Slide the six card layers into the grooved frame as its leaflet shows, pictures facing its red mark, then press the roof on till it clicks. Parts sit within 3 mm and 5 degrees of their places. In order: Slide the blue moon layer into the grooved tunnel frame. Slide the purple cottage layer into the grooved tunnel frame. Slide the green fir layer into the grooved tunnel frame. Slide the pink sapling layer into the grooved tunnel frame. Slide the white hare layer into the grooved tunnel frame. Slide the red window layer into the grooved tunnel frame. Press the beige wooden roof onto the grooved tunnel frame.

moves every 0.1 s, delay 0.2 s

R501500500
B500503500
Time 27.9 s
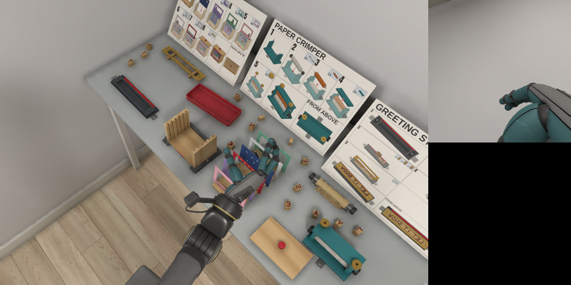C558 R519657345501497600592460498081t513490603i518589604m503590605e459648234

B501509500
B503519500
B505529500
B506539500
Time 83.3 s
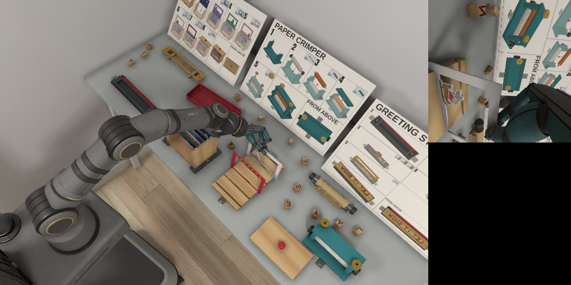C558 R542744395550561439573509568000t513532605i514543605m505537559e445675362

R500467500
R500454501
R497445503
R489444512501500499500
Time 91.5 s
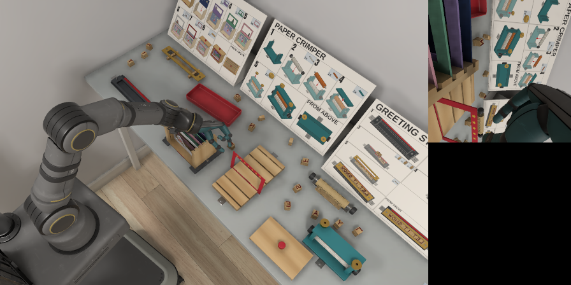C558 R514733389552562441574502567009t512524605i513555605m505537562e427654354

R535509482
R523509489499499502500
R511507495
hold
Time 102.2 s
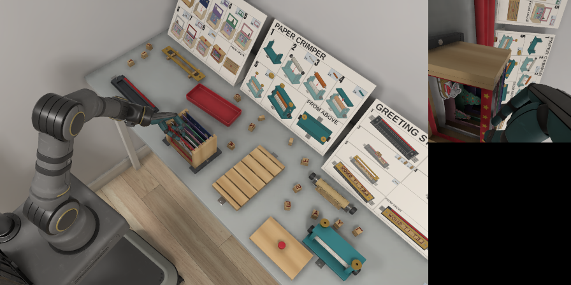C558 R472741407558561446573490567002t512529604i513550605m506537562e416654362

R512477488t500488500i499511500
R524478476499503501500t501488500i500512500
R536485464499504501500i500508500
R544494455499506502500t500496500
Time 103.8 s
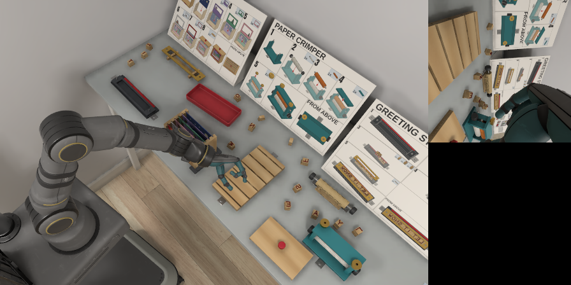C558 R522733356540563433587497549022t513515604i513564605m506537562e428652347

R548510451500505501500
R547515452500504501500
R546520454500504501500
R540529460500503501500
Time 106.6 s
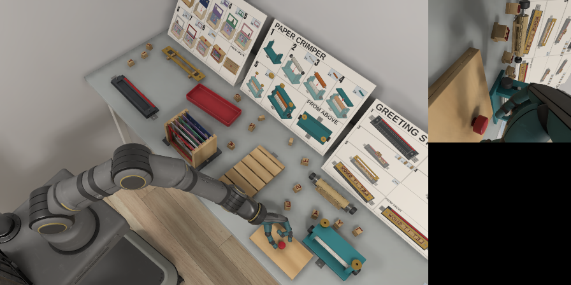C558 R552760325532563429591500541022t513515604i513564605m506537562e455677343

hold
hold
Rt500504500i500497500
Rt500506500i500495500
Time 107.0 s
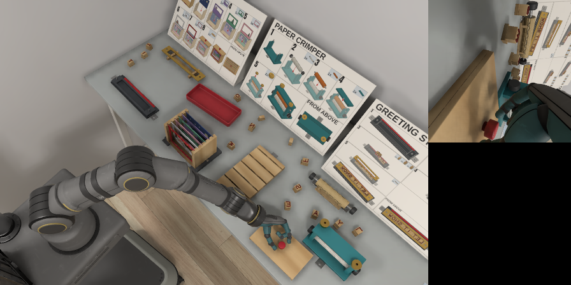C558 R552763325532563429591500541022t513515604i513564605m506537562e456678343

Ri500495500
Rt500505500i500495500
Rt500504500i500495500
Rt500504500i500495500
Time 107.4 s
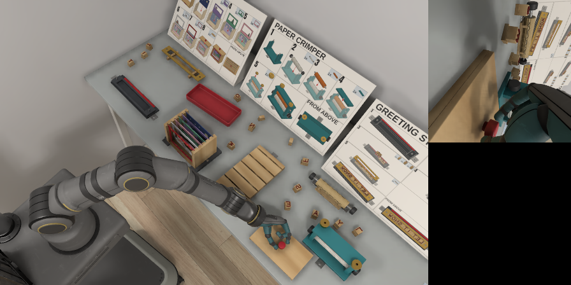C558 R552763325532563429591500541014t513521604i513558605m506537562e456678343

Rt500499500i500495500
Rt500500499i500499500
Rt500505499i501495499m500500499
R500500500t500510498i501493498m500500497
Rt501509498
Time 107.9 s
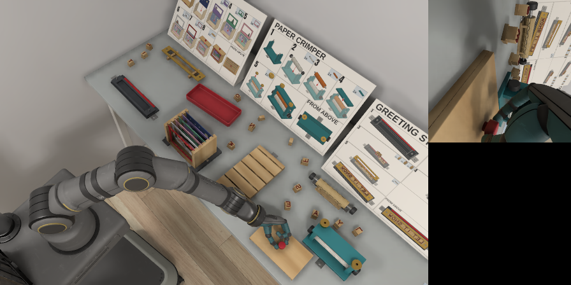C558 R552763325532563429591500541010t513523604i513554606m506537562e456678343

Rt501509498i501492498m500500497
Rm500500497
hold
Rm500500497
hold
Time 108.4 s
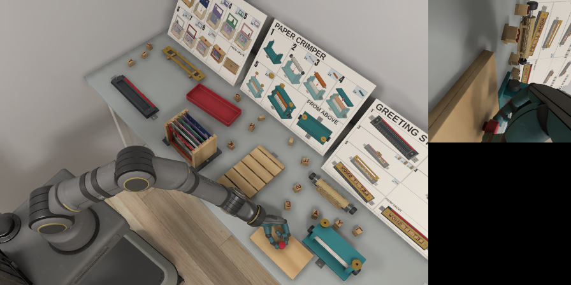C558 R552763325532563429591500541009t513524604i513553605m506537557e456678343

hold
R500495500m500500498
R500489500
R500479500
R500469500m500501498
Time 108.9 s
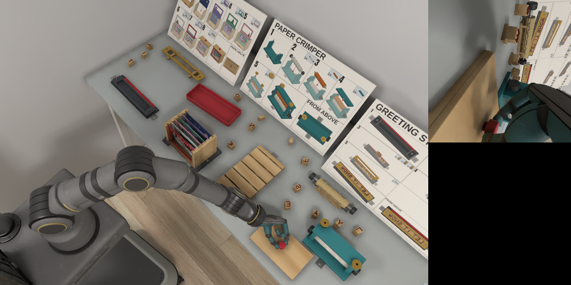C558 R552762325532563429591500541008t513524604i513554606m506537554e455678343

R500455501
R499445503
R494439508
R487441516500501500500
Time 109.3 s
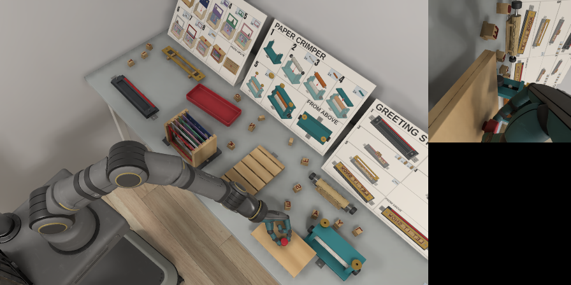C558 R552749325532563429591500541009t513524604i513554606m506538552e451670343

R477453529
R468469540
R461484549
R459494552
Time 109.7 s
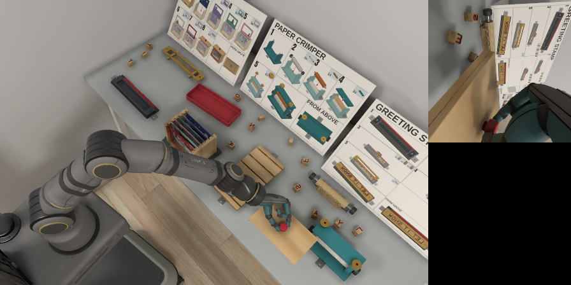C558 R545732333532563429591500541009t513524604i513554606m506538552e441660344

R458498553500501500500
R458500553
R457500554
R457501554
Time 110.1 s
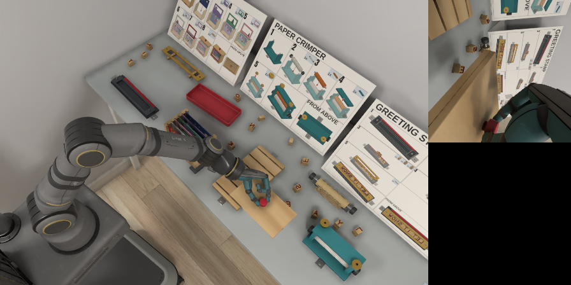C558 R531730350532563429591500541009t513524604i513554606m506538552e432655348

R458500554
R458501553e490499511
R458500553500501500500
R458500553
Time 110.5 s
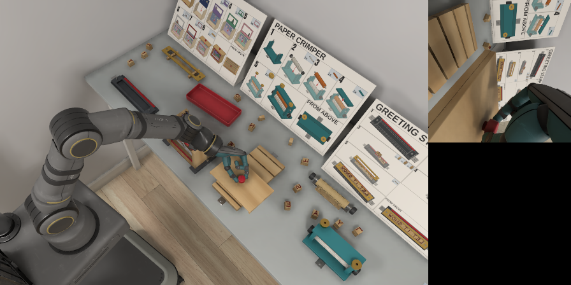C558 R517730369532563429592500540009t513524604i513554606m506538552e427653352

R458500553
R458500553
R458500553500501501500
R459500553
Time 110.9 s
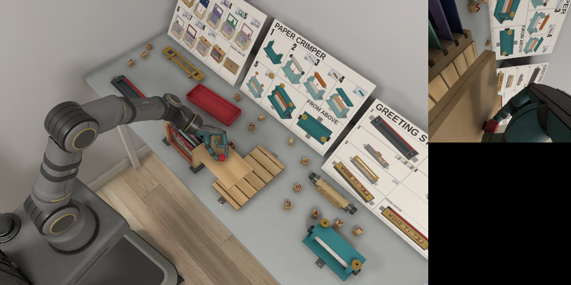C558 R502730386531563429592499540009t513524604i513554606m506538552e424654357

R460501551
R462502548
R467503541
R474504533
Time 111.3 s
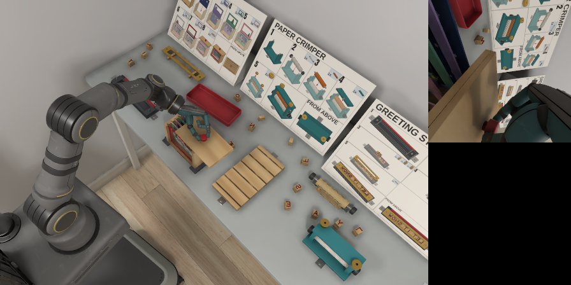C558 R488731404530563428592500539009t513524604i513554606m506538552e422658365

R482504523
R488504516
R494502508
hold
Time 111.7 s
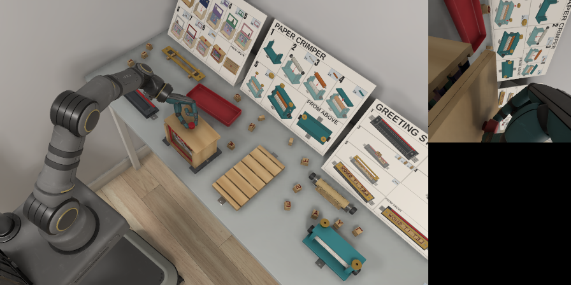C558 R481732413530563428592500539009t513524604i513554606m506538552e421662370

R500500500
hold
hold
hold
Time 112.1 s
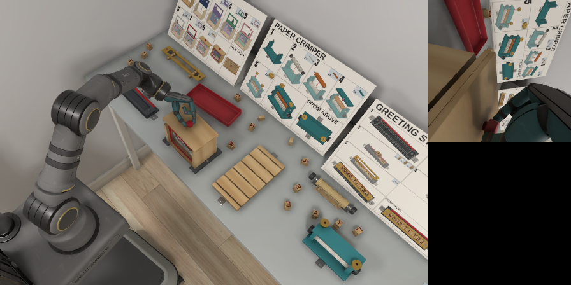C558 R480732414530563428592500539009t513524604i513554606m506538552e421662371

hold
R501499499
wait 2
R501501499
R500502499499499500500t499508498i501491497
R500504499499498500500
R499505500498497500500
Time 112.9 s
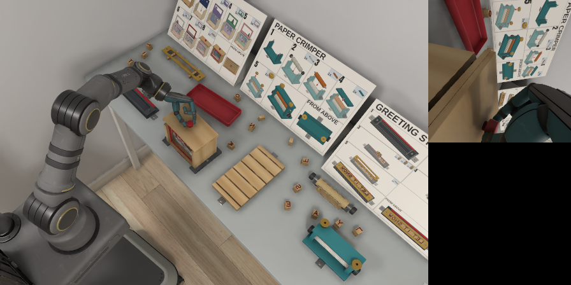C558 R480733414530563428592500539009t513524604i513554605m506538552e421662371

R499506500499498500500
R500506500
R500505499
R501505499
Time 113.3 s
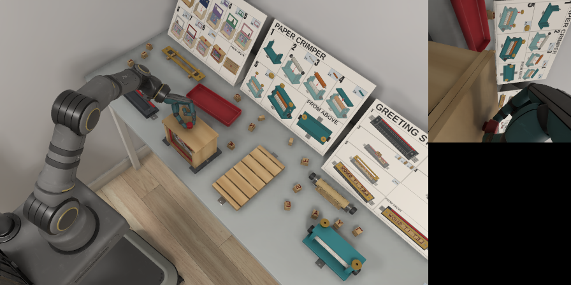C558 R480735414532562428591501541009t512524604i513553605m506538552e421663371

R500505499
R501505500
hold
Rt502508498
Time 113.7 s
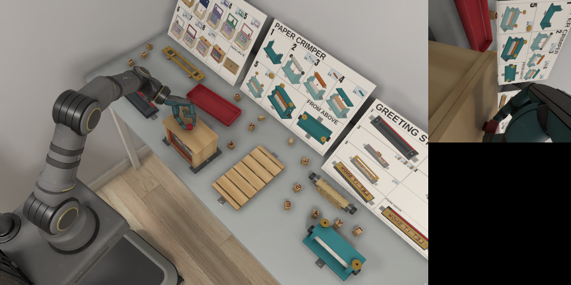C558 R480736414532562428591501541009t512524604i513553605m506538552e421663372

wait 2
R500505500
R500508500
R500510499
R501511499
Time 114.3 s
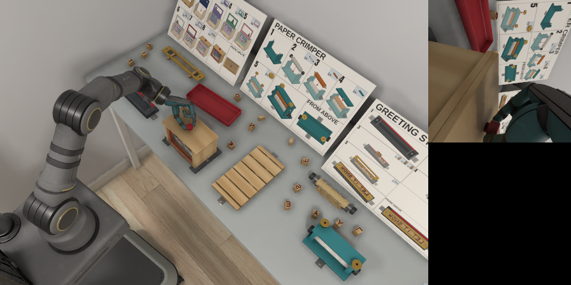C558 R480737414532562428591500541009t511524604i513553605m506538552e421664372

R501512499t504508498i501492498e505505501
R501514499t503508498
hold
hold
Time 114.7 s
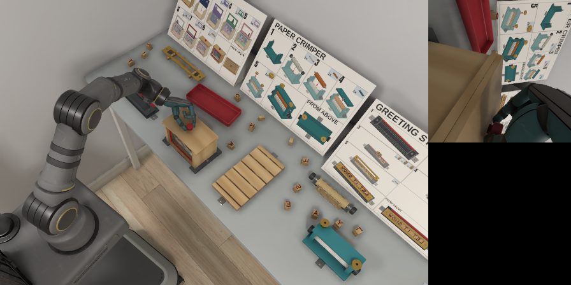C558 R480738414533561428591499541009t510524604i513553605m506538552e422665373

R501511499
R501508499
R501505499
R501502499
R501501499
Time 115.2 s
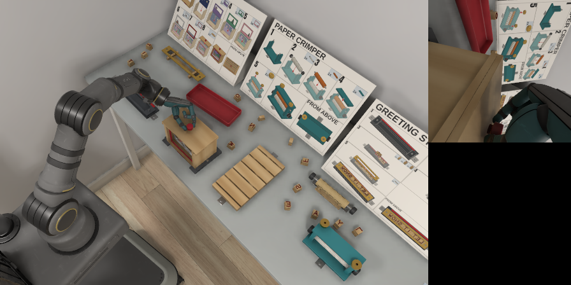C558 R480738414533561428591499541009t510524604i513553605m506538552e422665373

hold
R501502499
R501504499
hold
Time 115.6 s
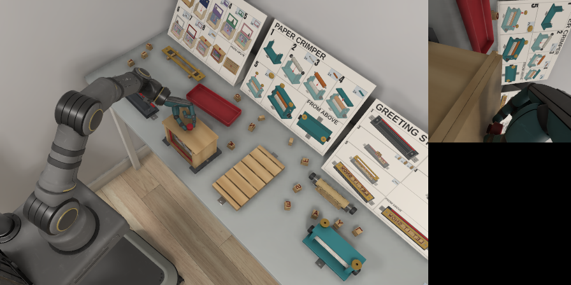C558 R480738414533561428591500541009t511524604i513553605m506538552e422664372

hold
R500502499500501501500
R500501500
R500500500500502501500
R500500501
R500502500500502500500
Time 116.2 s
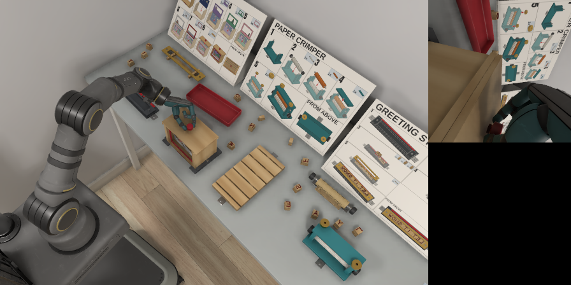C558 R480738414532562428591500541009t511524604i513553605m506538552e422665372

R500503500
hold
hold
R501501500
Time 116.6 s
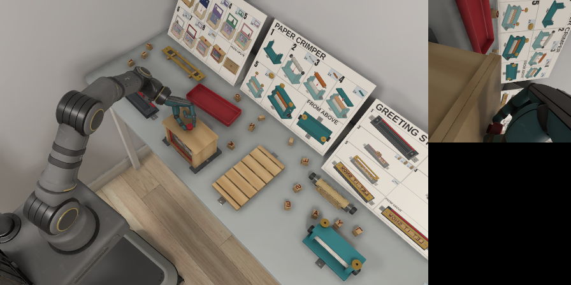C558 R480738414531562427592500539009t511524604i513553605m506538552e422665373

R501499500
R501496500
R500493500
R500492499
R500493500t500509498
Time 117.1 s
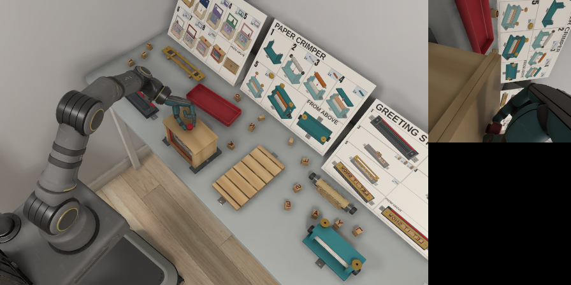C558 R480737414530562427592500539009t512524604i513553605m506538552e422665373

hold
hold
hold
hold
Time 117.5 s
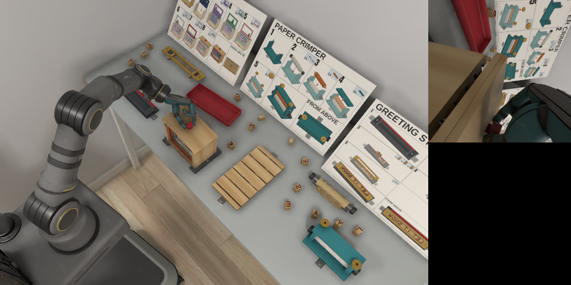C558 R480735414530562427592501539009t512524604i513553605m506538552e422664372

R500500500499500500500
R500502500498500499500
R500503500497500498500
R501504500496500498500
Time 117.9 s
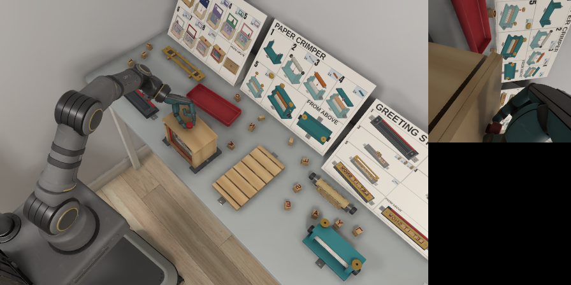C558 R480735415530561427592501539009t512524604i513553605m506538552e422664372

R501504501496500498500
R501504501496500498500
R500503501496500497500t499508498
R500503500
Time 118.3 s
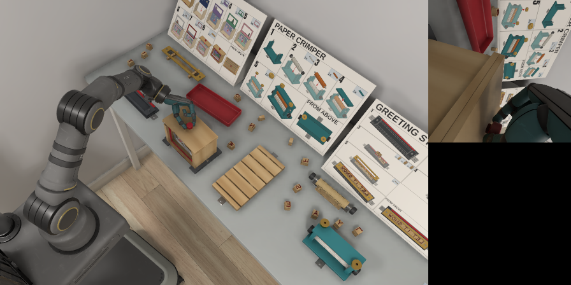C558 R480737415532557424592500539009t512524604i513553605m506538552e422667375

R500503500
R500504500499500500500
hold
hold
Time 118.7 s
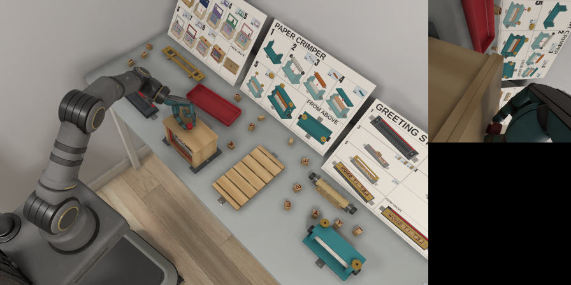C558 R480738415533554423592499539009t510524604i513553605m506538552e422668376

R501500499
hold
hold
R501501499
R501503499500500499500
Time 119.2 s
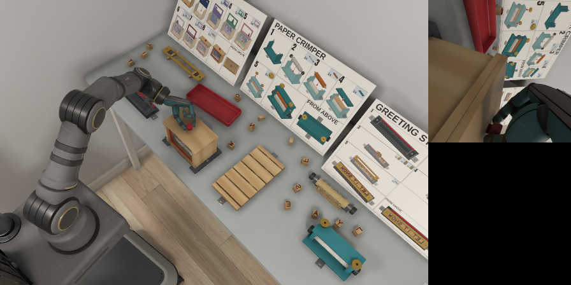C558 R480738415533554422592499539009t511524604i513553605m506538552e422668376

R501505499
R501506500
R501508500
R501510499
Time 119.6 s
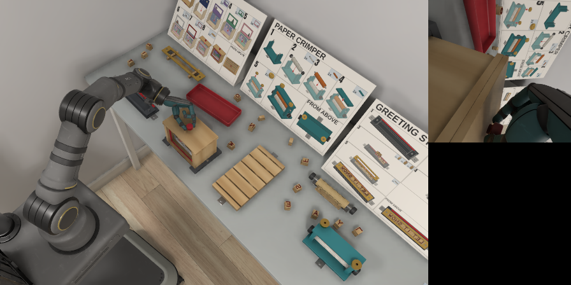C558 R480738415534553422592498539009t510524604i513553605m506538552e422669377

R501510499
Rt503509498
R501507499
R501504499
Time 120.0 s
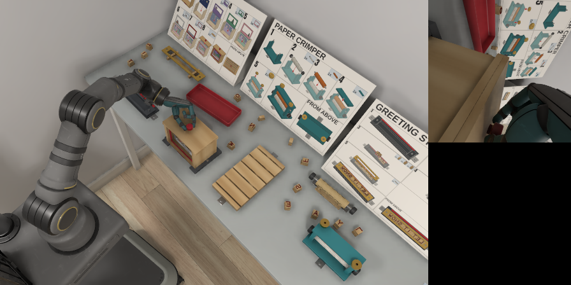C558 R480739415534553422592497539009t510524604i513553605m506538552e422669377

R501501499
R501498499
R501497499
R501497499
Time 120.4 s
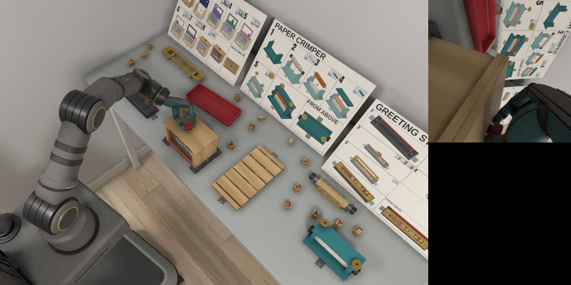C558 R480739415534553422592498539009t510524604i513553605m506538552e422669377

R501499500
R501501500
hold
hold
hold
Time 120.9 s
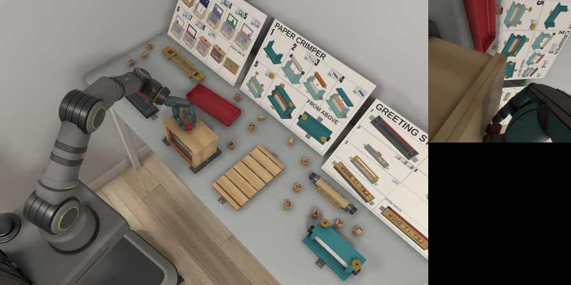C558 R480738415533553422592499539009t511524604i513553605m506538552e422669376

Rt501504499i501496499
Rt501500500i500499500
Rt500499500i500501500
R500501499t500499500i500502500
Rt500498500i500502500
Rt500497500i500503500
Rt501493500i500509500m500499504
Ri500511500m500498506
Rt501496500i500511500m500499507
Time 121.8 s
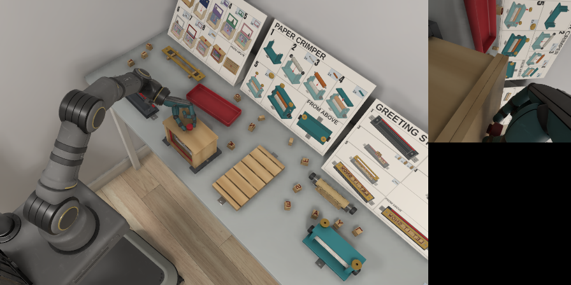C558 R479739415534553422592499539014t511520604i513556605m506538552e422669377

R501500500t502498500m499500505
Ri501504500m499500504
Ri501500500
R501497500t502491500i500504500
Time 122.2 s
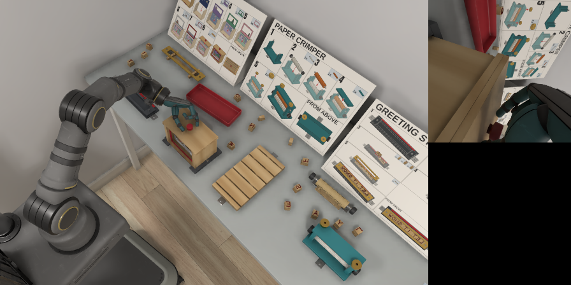C558 R480739415533553422592499539024t511516604i513567605m505536560e422669377

R500493500t503484500i500510500
R499483500t503477499i500516500
R497470501t500482499i500515499
R492458503t499488498i500511498
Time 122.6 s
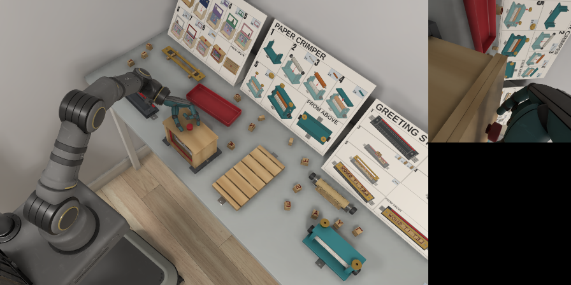C558 R480737415533553422592499539038t514504605i513575605m505536562e421668376

R485450505
R479450507t499499500
R476455508
R477465508
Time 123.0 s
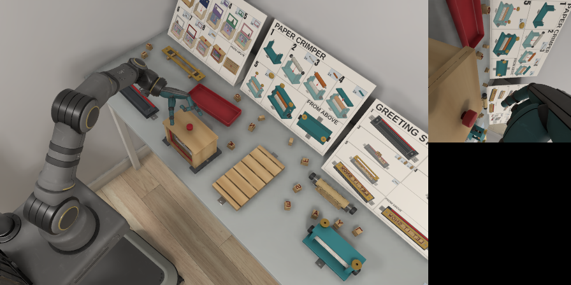C558 R476724416534554423592499539060t513489603i513588604m505536562e418662372

R482476506
R488486504
hold
hold
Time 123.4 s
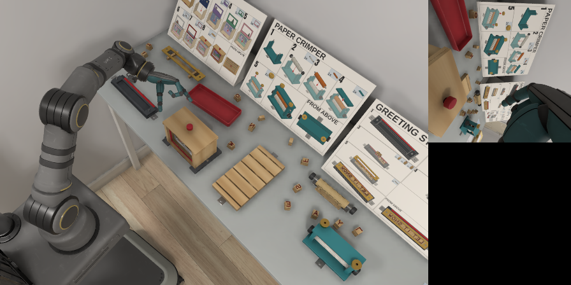C558 R469712419534554423592499539060t512490603i513589604m505536562e414660370

hold
hold
hold
hold
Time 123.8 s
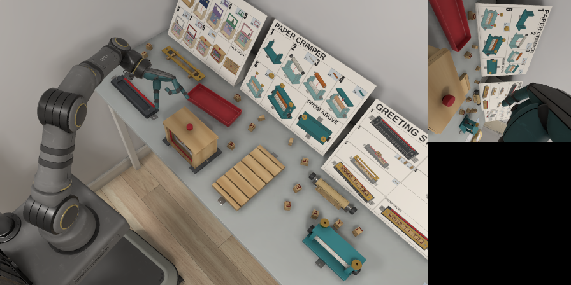C558 R468711419534553422592499539060t512490603i513589604m505536562e414660371

hold
hold
hold
hold
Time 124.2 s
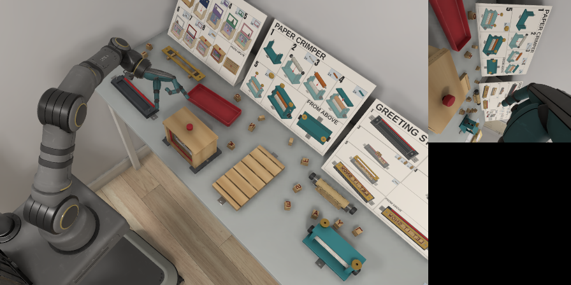C558 R468711419533553422592499539060t512490603i513589604m505536562e414660371

hold
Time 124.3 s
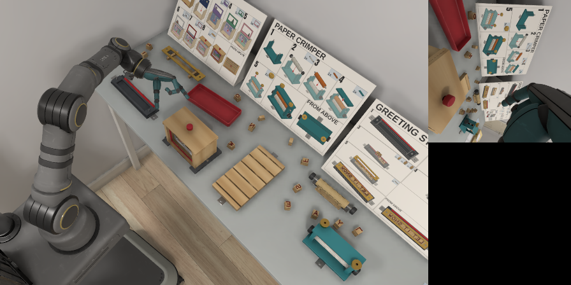C558 R468711419533553422592499539060t512490603i513589604m505536562e414660371

hold
hold
hold
hold
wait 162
done
